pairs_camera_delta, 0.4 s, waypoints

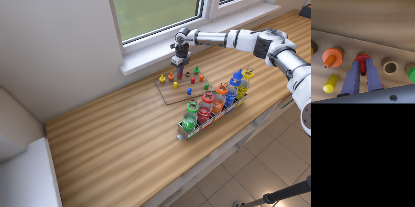R 145 -186 949, 4 64 76, 72 -55 43, 13. Base. Camera 661, -4 -65 -76

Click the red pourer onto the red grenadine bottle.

position x=-1 y=-26 z=-33 rotation rx=-0.4 ry=-0.2 rz=+0.1 grip=-13 | base forward=+0 left=+0 turn_left=+0.0
